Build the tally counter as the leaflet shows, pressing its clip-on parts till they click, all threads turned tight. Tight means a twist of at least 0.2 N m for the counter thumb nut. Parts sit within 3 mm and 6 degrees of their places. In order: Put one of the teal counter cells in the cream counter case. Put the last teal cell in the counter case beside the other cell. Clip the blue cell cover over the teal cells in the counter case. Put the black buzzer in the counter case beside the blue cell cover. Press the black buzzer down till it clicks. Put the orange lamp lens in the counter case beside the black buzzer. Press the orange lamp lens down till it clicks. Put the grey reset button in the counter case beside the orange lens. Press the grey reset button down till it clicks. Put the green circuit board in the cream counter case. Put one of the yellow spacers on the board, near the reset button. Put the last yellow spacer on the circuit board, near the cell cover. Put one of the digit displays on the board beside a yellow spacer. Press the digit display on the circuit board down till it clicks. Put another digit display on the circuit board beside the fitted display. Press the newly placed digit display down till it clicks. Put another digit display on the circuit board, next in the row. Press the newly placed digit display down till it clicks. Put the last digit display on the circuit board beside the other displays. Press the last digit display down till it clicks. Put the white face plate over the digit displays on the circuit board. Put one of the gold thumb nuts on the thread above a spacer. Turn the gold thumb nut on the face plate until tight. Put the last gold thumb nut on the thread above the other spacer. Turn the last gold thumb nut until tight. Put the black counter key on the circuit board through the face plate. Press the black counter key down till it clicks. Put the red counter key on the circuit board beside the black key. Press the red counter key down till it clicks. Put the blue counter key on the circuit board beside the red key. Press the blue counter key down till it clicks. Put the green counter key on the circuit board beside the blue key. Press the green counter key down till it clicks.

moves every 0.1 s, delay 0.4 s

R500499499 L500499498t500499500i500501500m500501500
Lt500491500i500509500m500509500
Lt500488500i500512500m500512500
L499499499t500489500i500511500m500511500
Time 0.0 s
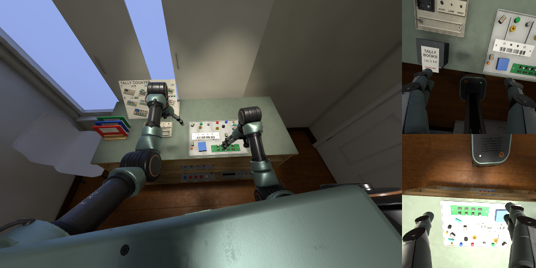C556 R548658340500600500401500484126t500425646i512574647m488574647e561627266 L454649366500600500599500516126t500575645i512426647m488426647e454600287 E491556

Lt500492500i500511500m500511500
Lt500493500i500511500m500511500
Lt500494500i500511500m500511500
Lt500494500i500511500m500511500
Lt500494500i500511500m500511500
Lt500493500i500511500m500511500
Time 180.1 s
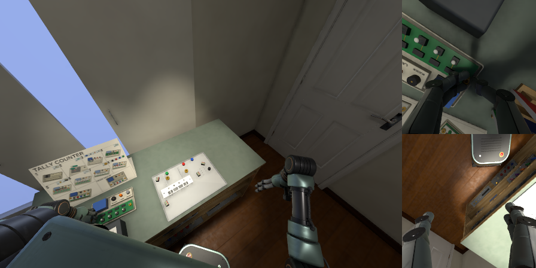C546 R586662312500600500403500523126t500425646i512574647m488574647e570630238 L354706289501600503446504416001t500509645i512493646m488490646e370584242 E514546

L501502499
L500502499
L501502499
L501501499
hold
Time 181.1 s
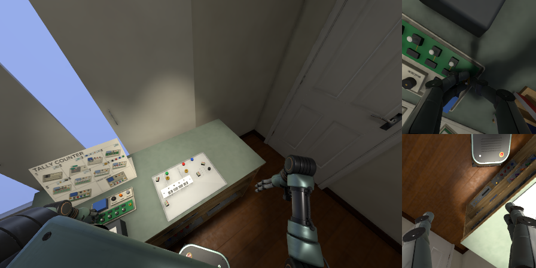C546 R586662312500600500403500523126t500425646i512574647m488574647e570630239 L354709289501600503446504416001t500509645i512493646m488490646e372589241 E514546

L500504499
L500503499i500501500m500504498
Lt500499500m500501500
Lt500501500i500499500m500499500
Lt500502500i500498500m500498500
Lt500504500i500496500m500497500
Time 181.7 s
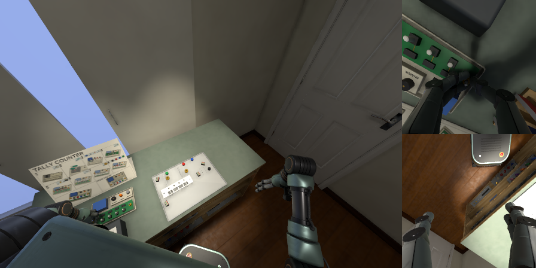C546 R586662312500600500403500523126t500425646i512574647m488574647e570630239 L354711289501600503446504416001t500509645i512493646m488489646e373591240 E514546

Lt500504500i500495500m500496500
hold
Lt500502500i500497500
hold
L501499499t500502500i500498500
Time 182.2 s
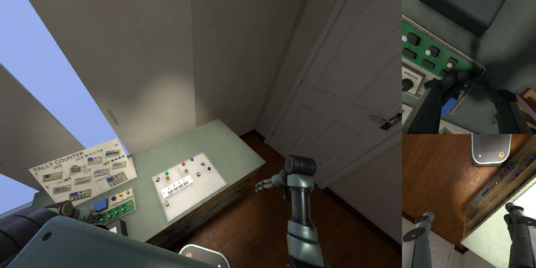C546 R586662312500600500403500523126t500425646i512574647m488574647e570630239 L354711289501600503446504416008t500513645i512489646m488486646e373591240 E514546

Lm500501500
Lt500502500
Li500498501m500500501
L501496499
L501493499
L500488499
L500484499
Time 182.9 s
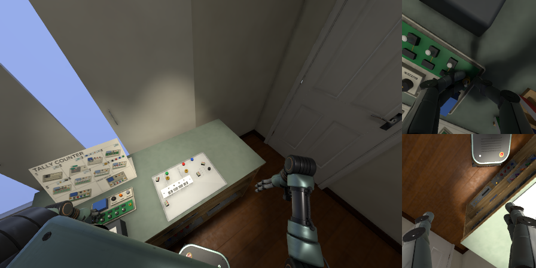C546 R586662312500600500403500523126t500425646i512574647m488574647e570630239 L354711289501600503446504416014t500516645i512485646m488484646e373591240 E514546

L501482499
L501481498
L501485498
L501491499
L501496499
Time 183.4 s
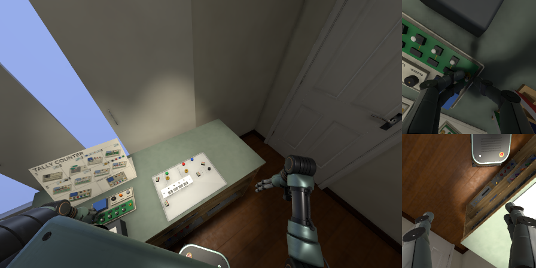C546 R586662312500600500403500523126t500425646i512574647m488574647e570630239 L354705289501600503446504416015t500517645i512484647m488484647e369583242 E514546

hold
hold
L507498504500503500500t500506501i500494500m500495500
L515499512500506500500
L527501523500511500500t500505500
